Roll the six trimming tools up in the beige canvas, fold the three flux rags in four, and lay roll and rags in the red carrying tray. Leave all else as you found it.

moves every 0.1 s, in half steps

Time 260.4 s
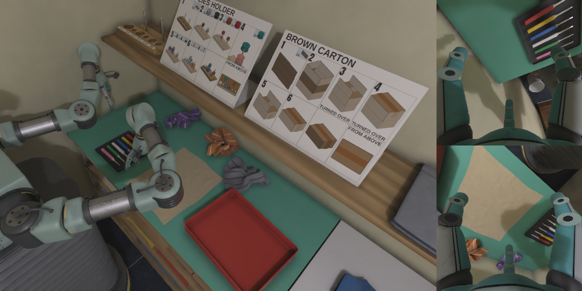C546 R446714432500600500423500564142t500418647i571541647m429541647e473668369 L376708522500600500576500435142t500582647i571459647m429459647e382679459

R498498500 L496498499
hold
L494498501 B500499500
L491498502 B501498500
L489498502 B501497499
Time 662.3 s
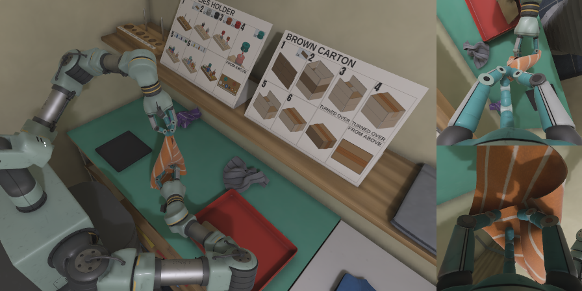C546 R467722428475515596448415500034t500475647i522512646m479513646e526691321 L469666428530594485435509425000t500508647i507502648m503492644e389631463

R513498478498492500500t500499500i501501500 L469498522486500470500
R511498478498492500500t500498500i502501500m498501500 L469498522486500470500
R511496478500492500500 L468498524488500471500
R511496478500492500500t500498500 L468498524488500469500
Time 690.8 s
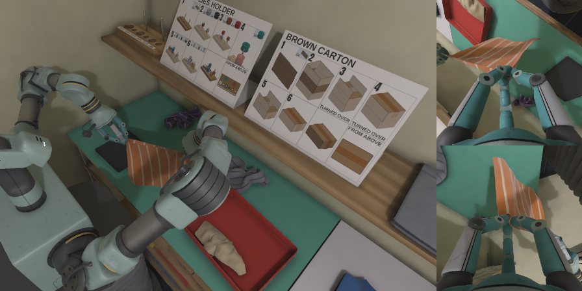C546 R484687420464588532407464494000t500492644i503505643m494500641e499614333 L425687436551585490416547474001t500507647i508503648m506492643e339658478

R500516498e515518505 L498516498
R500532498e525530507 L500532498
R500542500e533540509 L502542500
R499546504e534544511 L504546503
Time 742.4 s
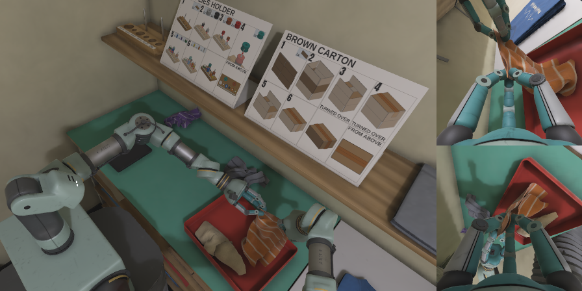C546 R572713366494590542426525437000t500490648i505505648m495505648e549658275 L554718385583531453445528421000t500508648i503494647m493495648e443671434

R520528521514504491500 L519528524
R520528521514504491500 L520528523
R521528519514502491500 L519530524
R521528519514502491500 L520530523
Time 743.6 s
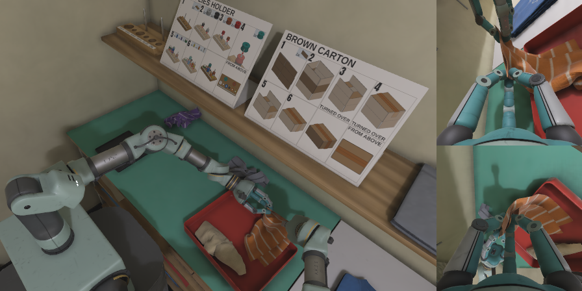C546 R581725375506581558428544446000t500490648i505505648m495505647e551668275 L563730394583531453445528421000t500508648i503494647m493495648e453675425

hold
hold
R493488492498500502500 L491488496498500502500
R488478489495500503500 L486480491493498503500
R481462482491498506500 L477464483489498506500
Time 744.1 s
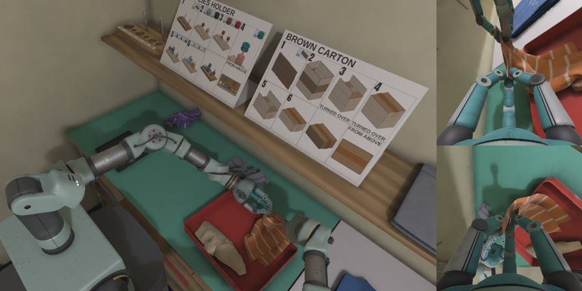C546 R580724374506582557428543446000t500490648i505505648m495505647e551667275 L562728393582531452445526421000t500508648i503494647m493495648e453674425

R476454479486498507500 L470454477484496509500
R470446475484498509500 L466446475481496510500
R469446473483498511500 L465446472479496512500
R467444473485498511500 L465446472479496512500
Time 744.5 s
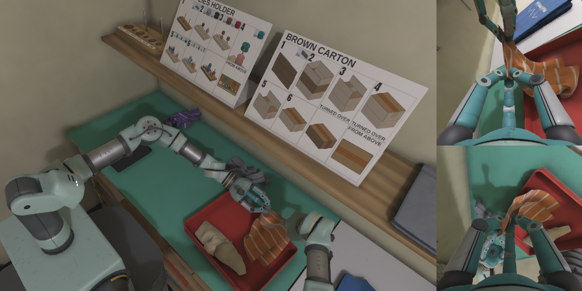C546 R576716370501587550426534442000t500490648i505505648m495505647e550662274 L558721389582531451445514418000t500508648i503494647m493495648e449668428

R467446473485496511500 L463446470479496512500
R467446471486496509500 L463448470479496514500
R467448471486496509500 L461448469479496514500
R465448470486498509500 L461450469479496514500
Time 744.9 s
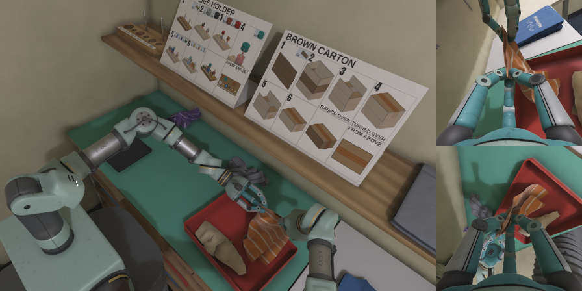C546 R571708365495590543426525438000t500490648i505505648m495505647e549657274 L553713385580531449447500415000t500508648i503494647m493495648e445661431

R463450470485498511500 L459448469479496514500
R463448470485498511500 L460450467477496514500
R463448470487496514500 L459448469474496515500
R461448469487496514500e489464504 L460450467474496517500
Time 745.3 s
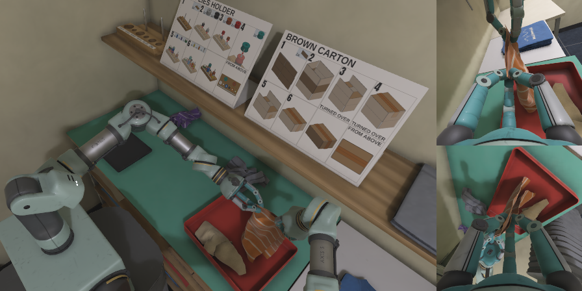C546 R566702361489592537425517436000t500490648i505505648m495505647e547652273 L548706380579531448449487415000t500508648i503494647m493495648e441656433

R462450468487496512500e489466502 L458450467474496517500
R460452467488498510500 L456456464478496516500e478474508
R460456465490498508500 L456458464481496512500e478480510
R458462467492498507500 L455464462486498507500e483474503
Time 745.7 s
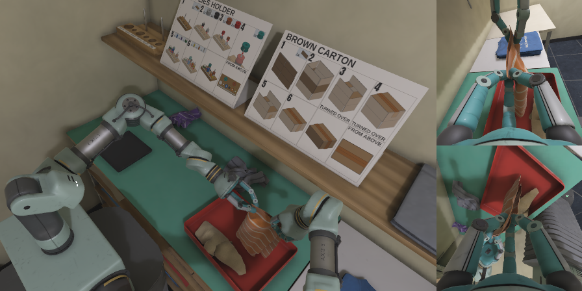C546 R559694355483594530426508434000t500490648i505505648m495505647e545647272 L541698375578531445454470417000t500508648i503494647m493495648e437652435

R460468465i467479468 L454470458e491450486
R458474465 L450476455498500502500
R460478465 L450482455
R463484470 L455486460
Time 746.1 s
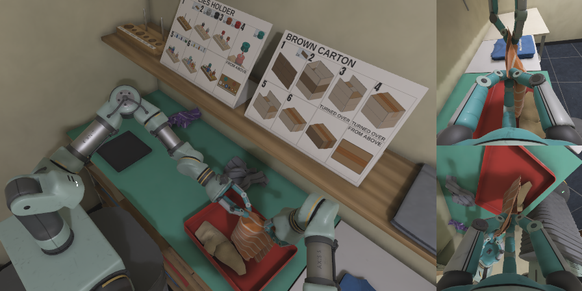C546 R553690349481594529426506433000t500490648i505505648m495505647e544646266 L534694368577531445454468417000t500508648i503493647m493495648e436640431

R472488478 L463490470
R480492488 L475494483
hold
hold
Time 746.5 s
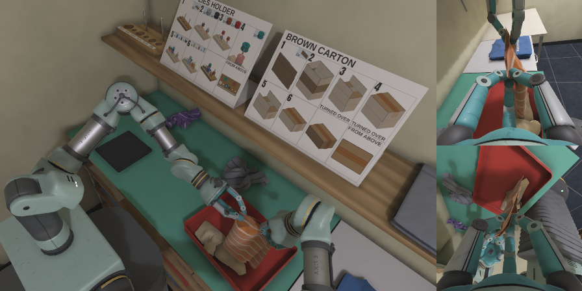C546 R550689347481594529426506433000t500490648i505505648m495505647e543647263 L530694365577531445454468417000t500508648i503493647m493495648e435635428

hold
hold
hold
hold
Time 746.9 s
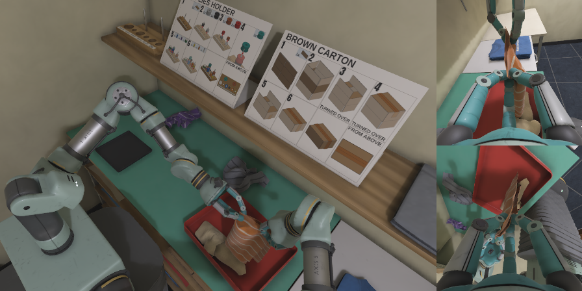C546 R550689347481594529426506433000t500490648i505505648m495505647e543647263 L530694365577531445454468417000t500508648i503493647m493495648e435635428

R498498500
hold
hold
hold
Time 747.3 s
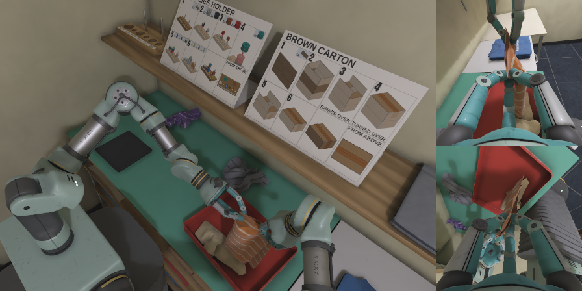C546 R550689347481594529426506433000t500490648i505505648m495505647e543647263 L530694365577531445454468417000t500508648i503493647m493495648e435635428

hold
hold
hold
hold
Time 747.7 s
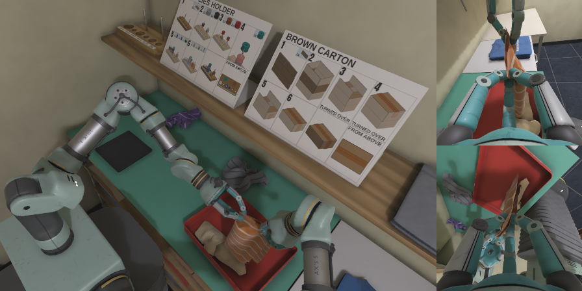C546 R550689347481594529426506433000t500490648i505505648m495505647e543647263 L530694365577531445454467417000t500508648i503493647m493495648e435635428

hold
hold
hold
hold
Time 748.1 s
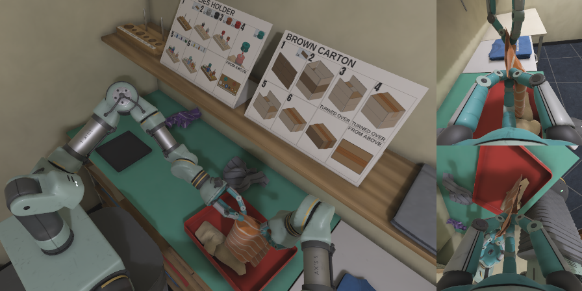C546 R550689347481594529426506433000t500490648i505505648m495505647e543647263 L530694365577531445454467417000t500508648i503493647m493495648e435635428

hold
hold
hold
hold
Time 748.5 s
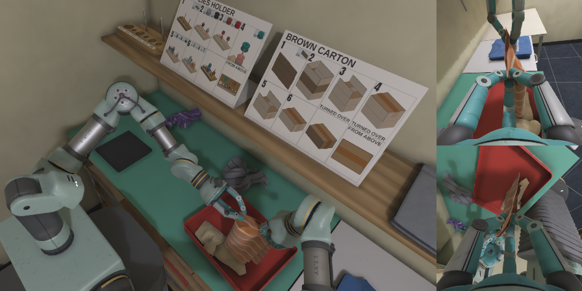C546 R550689347481594529426506433000t500490648i505505648m495505647e543647263 L530694365577531445454467417000t500508648i503493647m493495648e435635428

hold
hold
hold
hold
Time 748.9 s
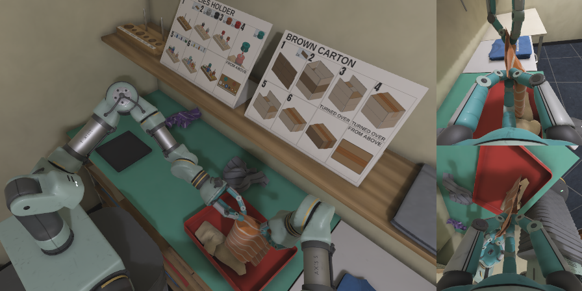C546 R550689347481594529426506433000t500490648i505505648m495505647e543647263 L530694365577531445454467417000t500508648i503493647m493495648e435635428

hold
hold
hold
hold
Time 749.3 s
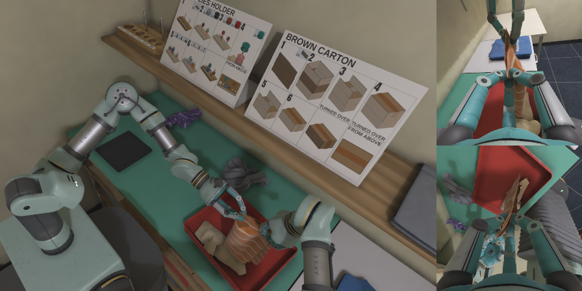C546 R550689347481594529426506433000t500490648i505505648m495505647e543647263 L530694365577531445454467417000t500508648i503493647m493495648e435635428

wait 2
R500496498 L504498503
R506498499 L511500506
R512500500 L520502512
R516506503 L525504516
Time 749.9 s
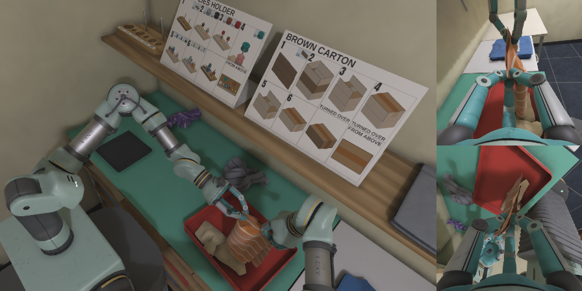C546 R552690347481594529426506433000t500490648i505505648m495505647e543647263 L533694366577531445454467417000t500508648i503493647m493495648e436637428

R515508505 L525510516
R515512505 L520514512
R511518504 L512518509
R511522506 L509520508
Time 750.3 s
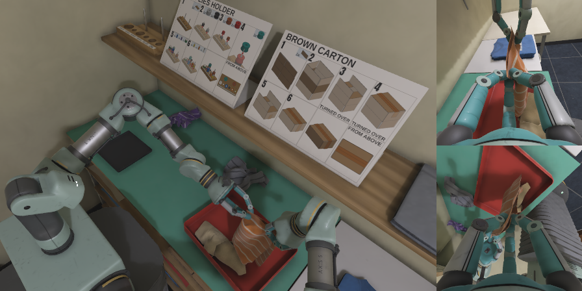C546 R554692348481594529426505433000t500490648i505505648m495505647e544648265 L537697368577531445454467417000t500508648i503493647m493495648e437643431

R511522508 L509520508
R514518511 L512518511
R517512518 L515512515
R522508523 L522508523e501564525
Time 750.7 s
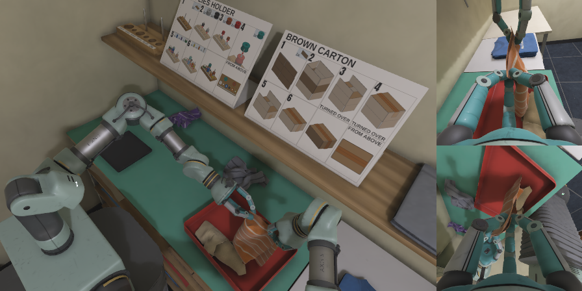C546 R557696350481594529426505433000t500490648i505505648m495505647e545649267 L540700370577531444454467418000t500508648i503493647m493495648e438648433

R525506528 L525506528e506542511
R528506530 L526506532500498500500
R529508528503502496500 L527508528500496502500
R529510528508502493500 L525510526502494502500
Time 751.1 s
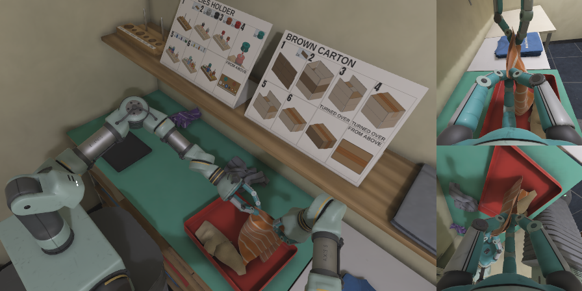C546 R562697355482594529426506433000t500490648i505505648m495505647e546649272 L545701376578531445455467417000t500508648i503493647m493495648e440653433

R529514527512502490500 L524514523503490505500
R527516526515504487500 L523516525505486505500
R527518528515504485500 L523520525505486505500
R525520528516504483500 L523522525503488505500
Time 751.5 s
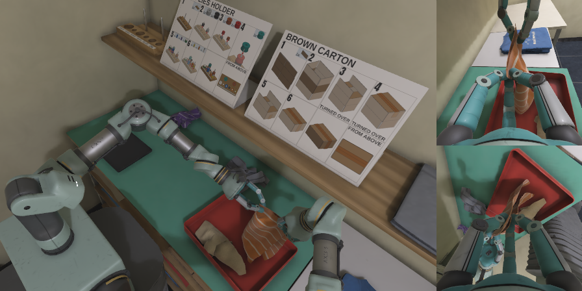C546 R568701360489592537425516436000t500490648i505505648m495505647e547651273 L550704380580535451462468414000t500508648i503493647m493495648e442654432

R525522526515504485500 L523522525
R524524523515504489500 L522524523
R524526521514502491500 L522526523
R522526523512502490500 L520530523
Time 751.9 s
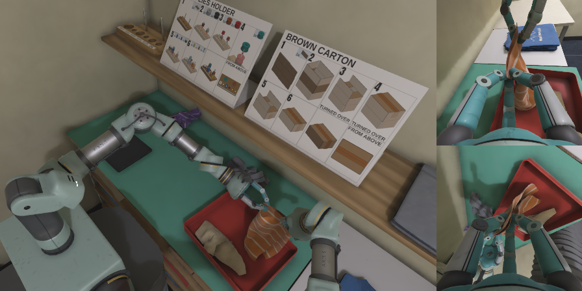C546 R572705364495590544426526438000t500490648i505505648m495505647e548655273 L555709384581536453464468413000t500508648i503493647m493495648e446654428

R522528523512502492500 L519530524
R520530523510502492500 L518532522
R519532518510502492500 L518532522
R517532518510502492500e505518507 L516534520
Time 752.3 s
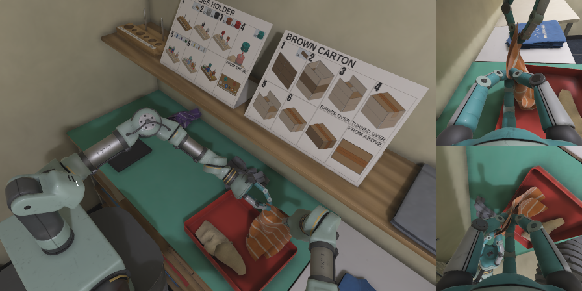C546 R576710368499588548426532440000t500490648i505505648m495505647e549659274 L558714387581536453464468413000t500508648i503493647m493495648e450657425

R517532516511502494500 L516534520
R515534515509502494500 L515536517e520544490
R515536515509502494500 L513538517e518550493
R515536515509502494500 L513540517e515556495
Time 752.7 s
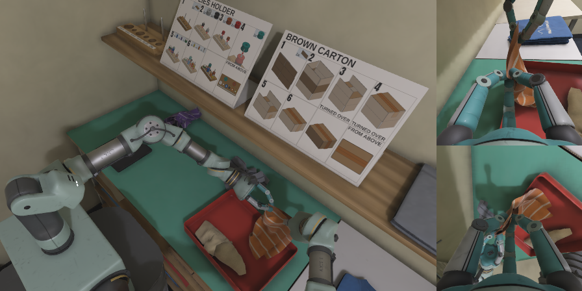C546 R579717371503585553427539443000t500490648i505505648m495505647e550662274 L562721391581536453464468413000t500508648i503493647m493495648e453662424

R513538515509502494500 L513540517e516554491
R512538513509502496500 L511538515
R511532508507502495500 L508532512
R507524506 L504526509
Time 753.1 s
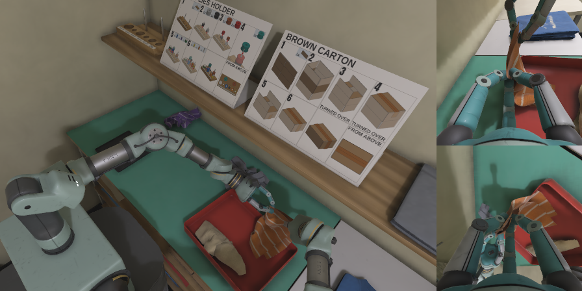C546 R582723373506582557428543446000t500490648i505505648m495505647e550666275 L564727393581536453464468413000t500508648i503493647m493495648e455670423

R504514503505500497500 L501516506
R500504502502500498500
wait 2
L494496499
hold
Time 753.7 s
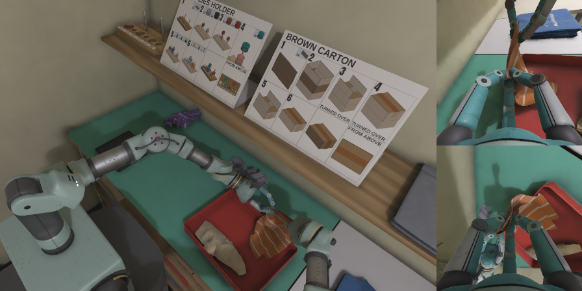C546 R582725374507581558428544446000t500490648i505505648m495505647e551668275 L565729393581536453464468413000t500508648i503494647m493495648e456672422

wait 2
R495496497500498500500 L494496501505502497500
R493498496498496502500 L492498500509506496500
R491500496496494501500 L490500500518510493500
R491504496491494502500 L488502498524514491500e500508500
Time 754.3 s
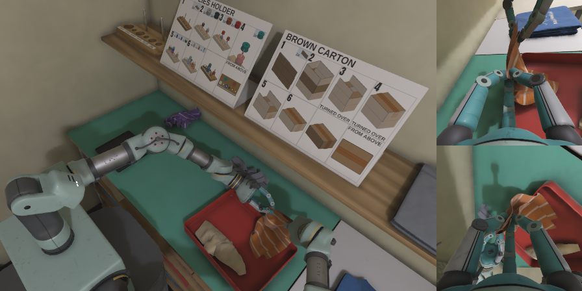C546 R582725373505582557429543445000t500490648i505505648m495505647e551668275 L564729393580536453461472412000t500508648i503494647m493495648e456672422

R489506496491492502500 L488502498527518489500e500512500
R489506496491490502500 L488504498529520490500
R487506495491488502500 L486504497529520490500
R487506493491488502500 L487504495531520490500
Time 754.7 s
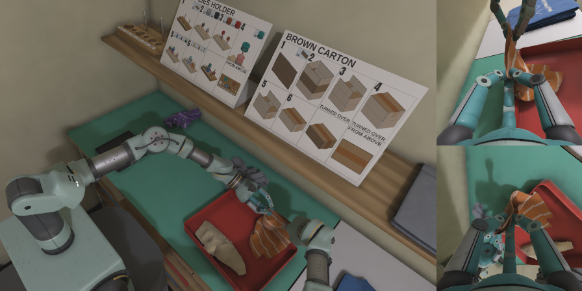C546 R581727373501584553431540439000t500490648i505505648m495505647e551667277 L563731393577539450451488414000t500508648i503493647m493495648e455673422

R486508491491488502500 L485504495529520490500
R486508491492488500500 L485506493528520492500
R485508493492486500500 L485506495528520492500
R485510493492486500500 L485506495530520492500
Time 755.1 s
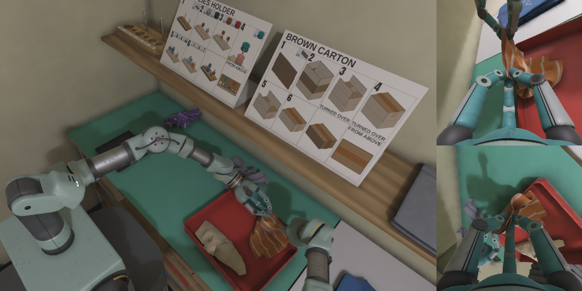C546 R579729371497587549435536433000t500490648i505505648m495505647e551667278 L562732392574543448441504419000t500508648i503493647m493495648e456671421

R483510492492486500500 L485508495530520492500
R484512490492486500500 L483508492530520494500
R482512490492484500500 L484510490530520494500
R482512488492482500500 L484508490530520494500
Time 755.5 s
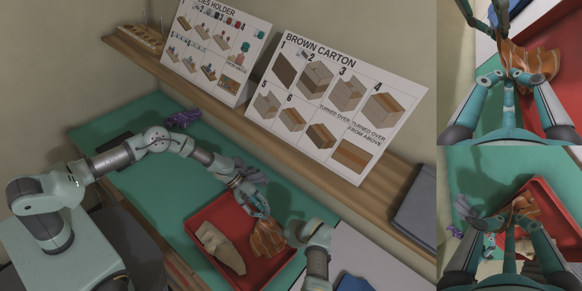C546 R576731370493589545441532426000t500490648i505505648m495505647e551667280 L560734391570549448433520429000t500508648i503493647m493495648e457669420

R482512488494482501500 L482510490530520494500
R482512488494482499500 L482510490529520496500
R480514488494482499500 L482512490529520496500
R480514488494480499500 L482510490529520498500
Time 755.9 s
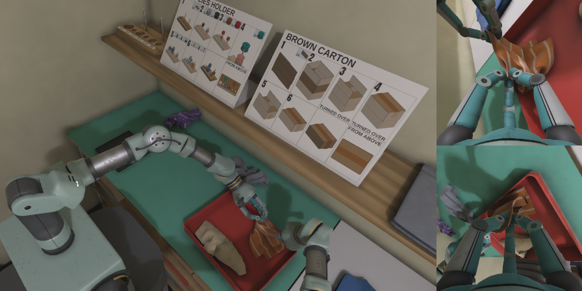C546 R574734368489591541449530419000t500490648i505505648m495505647e551668281 L557736389566555449426533441000t500508648i503493647m492495648e458667418

R482512488494482499500 L482510490527518497500
R486508491494486499500 L486506491521514498500
R491504494 L489504494515508499500
hold
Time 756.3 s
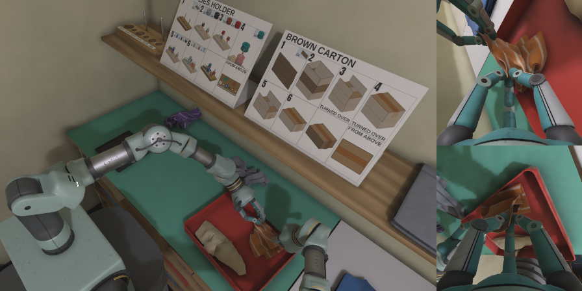C546 R571736367486592537456527414000t500490648i505504648m495505647e551668281 L556738388562561451422541452000t500508648i503493647m492495648e459664416

hold
hold
hold
R493498496 L490500498502502498500
R489500494 L487502495507504497500
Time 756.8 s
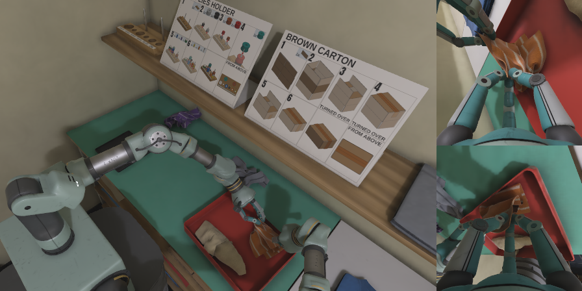C546 R571737367486592536456527414000t500490648i505504648m495505647e551668282 L555739388562562451422541453000t500508648i503493647m492495648e459663416

R484504488 L482504490511508496500
R481508486 L478506487515510495500
R477512483 L475510484517512495500
R477514483 L475512484519512496500
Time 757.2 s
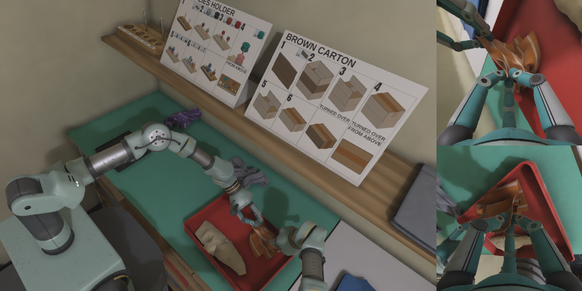C546 R569738365486592536456527414000t500490648i504505648m495504647e551669279 L553740386561564453421546460000t500508648i503493647m492495648e458662416

R477514483 L475512484519512496500
R479516485 L477512485519512498500
R479516485 L476512487517512497500
R479518485 L476514487517512497500
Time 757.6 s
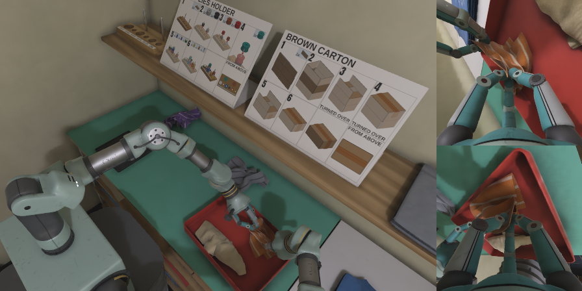C546 R566741363486592536456527414000t500490648i504505648m495504647e551670276 L549743383559567455419552471000t500508648i503493647m492495648e458660416

R481518486500498500500 L476516487516512499500
R482518488498496500500 L478516487516510499500
R484518488495492497500 L481516486516510501500
R484520488493488496500 L482516486516510501500
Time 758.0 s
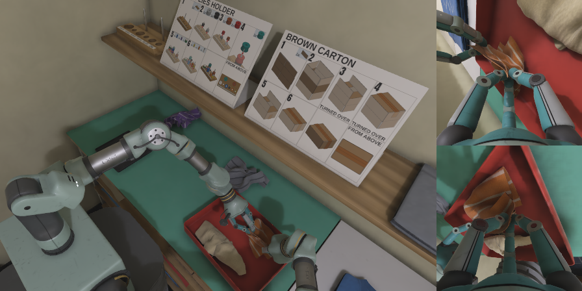C546 R563745361485593535458526413000t500490648i504505648m494504647e551672275 L546746381557571458418554481000t500508648i503493647m492495648e458659414

R484522488491484496500 L482518486516510501500
R486522491489482496500 L482518488516510501500
R487520493489482494500e503494527 L484516490514508501500
R489514496491486494500 L485512493510506502500
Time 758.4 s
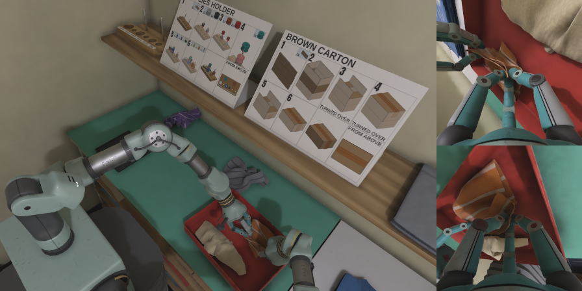C546 R561749359485595528467522408000t500490648i504505648m494504647e551672278 L544749379554574461417555490000t500508648i503493647m492495648e460658412

R493508496 L489506494506504501500
hold
L496498499
hold
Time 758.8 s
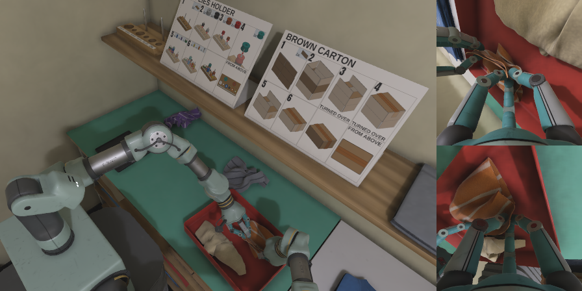C546 R560751359485596526471521407000t500490648i504505648m494504647e551671279 L543750378553576462417555493000t500508648i503493647m492495648e461657411

hold
hold
R496496497503498495500 L496498501504498501500
R495498497505498487500 L494498499508498500500
R493498494509496477500 L493498496513496499500
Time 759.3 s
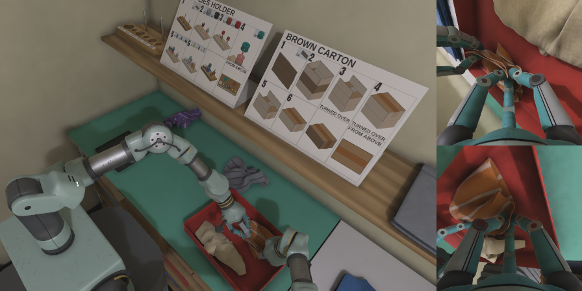C546 R560751359487596527472522407000t500490648i504505648m494504647e551671278 L543751378553576463417555493000t500508648i503493647m492495648e461657410

R489500494510496469500 L493498496517494495500
R487500493514496464500 L491498494519492496500
R487502495516496462500 L491498496521492496500
R487502495516494461500 L491498496521492496500
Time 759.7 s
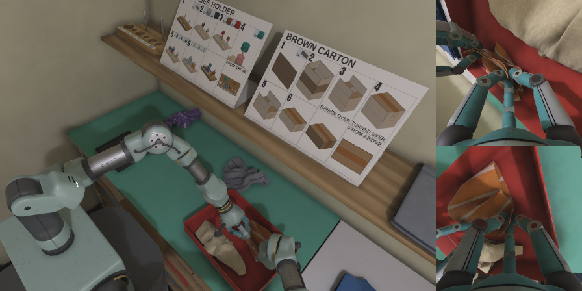C546 R560752358504595532479532408000t500490648i504505648m494504647e551671273 L543751378556578473418557496000t500508648i503493647m492495648e462653406

R487502495516494461500 L491500496523492497500
R487502495516494461500 L491500496523492497500e513488468
R487502493516496462500 L491500496523492497500e510488469
R485502493516496462500 L489500496521492496500e512496474
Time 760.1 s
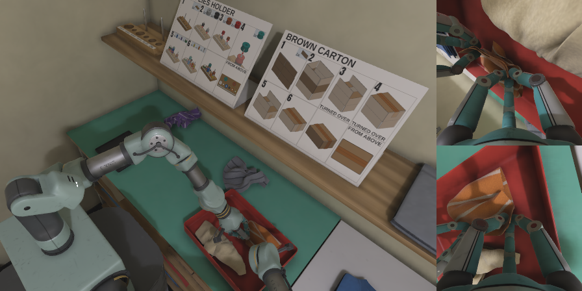C546 R559752358523588541491544410000t500490648i504505648m494504647e550673269 L542751377559580485419559500000t500508648i503493647m492495648e463650401

R487502495514496462500 L489500496521492496500e512496470
R486502497513496468500e497538485 L491500496519492496500e510496473
R490500498509496477500e495546483 L492498498515494497500e508500479
R495498497507498487500
